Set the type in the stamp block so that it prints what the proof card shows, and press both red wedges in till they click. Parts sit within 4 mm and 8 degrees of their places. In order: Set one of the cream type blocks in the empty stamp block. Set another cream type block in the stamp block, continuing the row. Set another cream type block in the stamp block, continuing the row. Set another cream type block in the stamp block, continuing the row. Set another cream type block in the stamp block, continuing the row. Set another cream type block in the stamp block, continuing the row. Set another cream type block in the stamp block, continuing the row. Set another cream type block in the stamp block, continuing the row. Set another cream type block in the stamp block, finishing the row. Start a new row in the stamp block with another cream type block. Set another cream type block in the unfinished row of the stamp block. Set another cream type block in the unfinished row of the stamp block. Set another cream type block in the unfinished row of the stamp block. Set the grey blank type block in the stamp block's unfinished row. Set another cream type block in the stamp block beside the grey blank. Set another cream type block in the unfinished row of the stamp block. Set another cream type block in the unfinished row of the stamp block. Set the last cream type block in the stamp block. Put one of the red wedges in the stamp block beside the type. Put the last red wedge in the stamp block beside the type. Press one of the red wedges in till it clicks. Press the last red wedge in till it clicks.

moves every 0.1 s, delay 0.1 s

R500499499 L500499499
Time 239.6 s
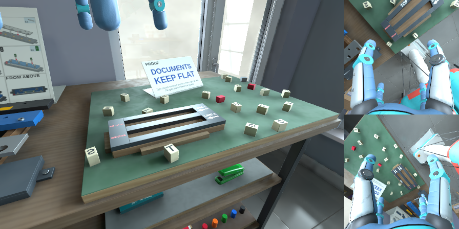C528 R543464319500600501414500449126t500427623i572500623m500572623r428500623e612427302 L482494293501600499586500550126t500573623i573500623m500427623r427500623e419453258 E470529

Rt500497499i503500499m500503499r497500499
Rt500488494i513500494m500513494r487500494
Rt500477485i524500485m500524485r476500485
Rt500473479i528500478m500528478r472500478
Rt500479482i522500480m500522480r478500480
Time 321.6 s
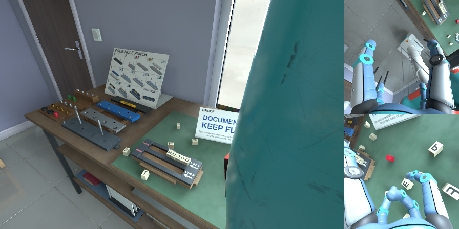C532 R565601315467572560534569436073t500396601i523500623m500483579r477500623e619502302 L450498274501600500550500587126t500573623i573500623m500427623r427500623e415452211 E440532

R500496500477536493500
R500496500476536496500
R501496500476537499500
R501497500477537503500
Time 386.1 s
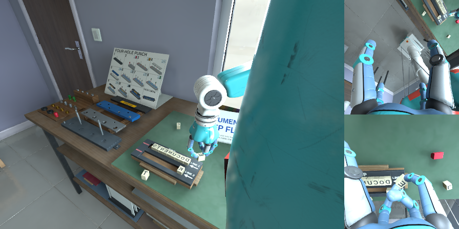C532 R519594339499600500528501404073t500396600i516500624m500483579r484500625e588510337 L450498274501600500550500587126t500573623i573500623m500427623r427500623e415452211 E440532

R467501492499458501500
R472501493500465500500
R478501495500473500500
R484501497500481500500
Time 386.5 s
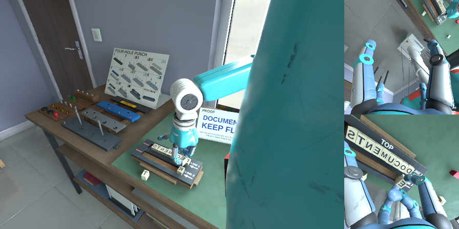C532 R505595336499600500577501436073t500396600i516500624m500483579r484500625e574514342 L450498274501600500550500587126t500573623i573500623m500427623r427500623e415452211 E440532

R492501498500489501500
hold
hold
R501499500500500500500
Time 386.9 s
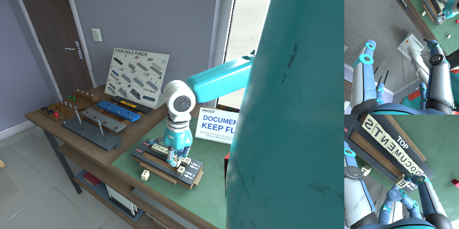C532 R502596335498600500585502447073t500396600i516500624m500483579r484500625e570515343 L450498274501600499550500587126t500573623i573500623m500427623r427500623e415452211 E440532

hold
hold
R499503498
R498506498
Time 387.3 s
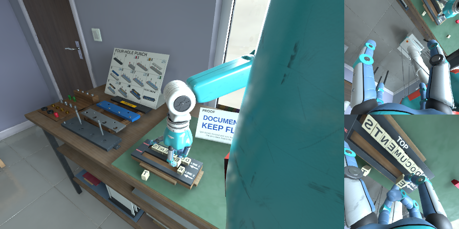C532 R502596335498600500585502447073t500396600i516500624m500483579r484500625e570515343 L450498274501600499550500587126t500573623i573500623m500427623r427500623e415452211 E440532

R498507497
R499507497
R499506497
R500505497
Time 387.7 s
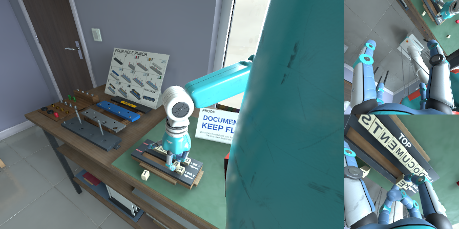C532 R501600334498600500585501447073t500396600i516500624m500483579r484500625e569517342 L450498274501600499550500587126t500573623i573500623m500427623r427500623e415452211 E440532

R501505497
R503505498
hold
R501500499
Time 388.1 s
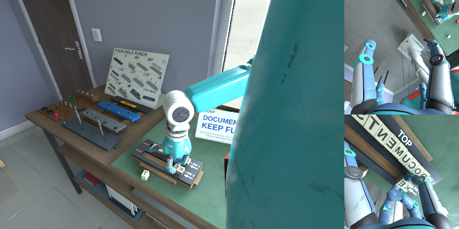C532 R502602333498600500585501447073t500396600i516500624m500483579r484500624e569519341 L450498274501600499550500587126t500573623i573500623m500427623r427500623e415452211 E440532

hold
hold
Ri504500500r496500500
hold
hold
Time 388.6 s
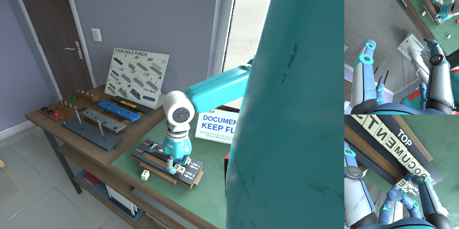C532 R502602333498600500585502447073t500396600i517500624m500483579r484500624e569519341 L450498274501600499550500587126t500573623i573500623m500427623r427500623e415452211 E440532

Ri504500500r497500500
Ri502500500
Ri501500499r499500499
Rr499500499
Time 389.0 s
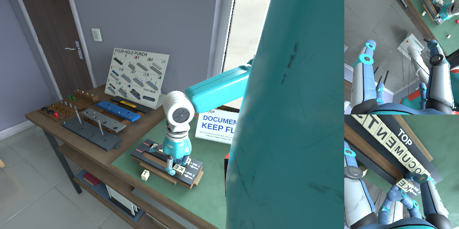C532 R502602333498600499585501447073t500396600i521500624m500483579r480500624e569519341 L450498274501600499550500587126t500573623i573500623m500427623r427500623e415452211 E440532

hold
hold
R501483500i501500500
R501465500
R500452499e506478512
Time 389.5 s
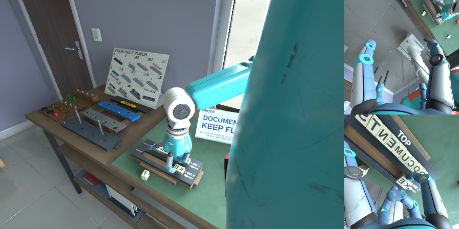C532 R502598334498600500585502447073t500396600i521500623m500483579r479500623e569518342 L450498274501600499550500587126t500573623i573500623m500427623r427500623e415452211 E440532

R500445499e506474513
R500439499e505469514
R500437500e503466514
R500438500e501466513
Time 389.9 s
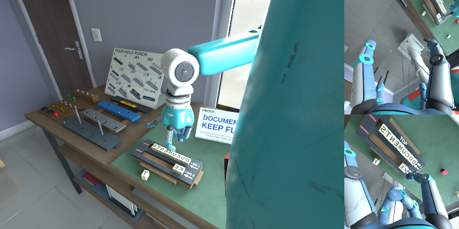C532 R501574333498600500585502447073t500396600i522500624m500483579r479500623e572506348 L450498274501600499550500587126t500573623i573500623m500427623r427500623e415452211 E440532

R501442500
R501449499
R500459499
R500476500
